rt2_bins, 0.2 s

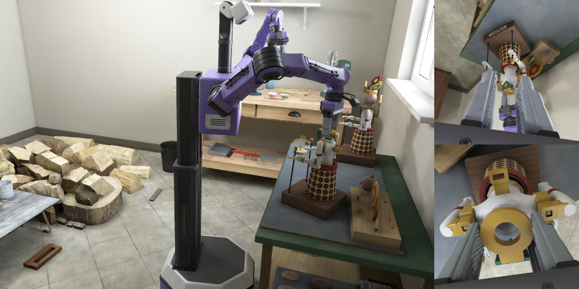R 494 -224 345, -1 -1 -100, -58 -82 1, 55. L 303 168 579, 19 -43 -89, 97 24 9, 26. Base. Camera 193 -1574 750, -10 93 -34, 99 11 3

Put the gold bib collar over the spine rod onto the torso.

0 128 128 120 128 128 128 133 128 128 128 128 128 128 185 128 128 128
